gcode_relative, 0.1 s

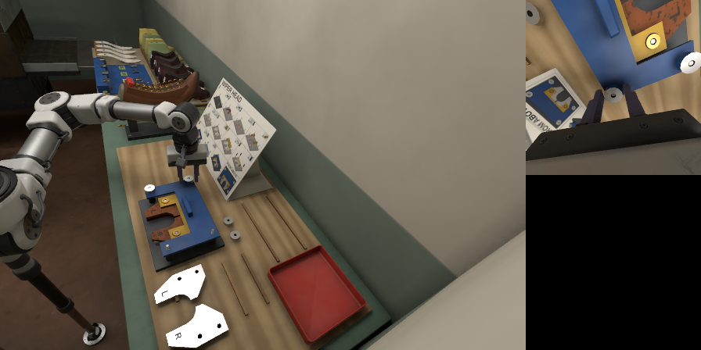R 625 168 87, 0 0 -100, -99 11 0, 36. Base. Camera 533 -443 649, 39 65 -65, 91 -40 15

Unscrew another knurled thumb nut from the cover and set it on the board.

G91 G1 X-0.4 Y-0.2 Z0.0 A-0.1 B0.0 C-12.1 S35.9
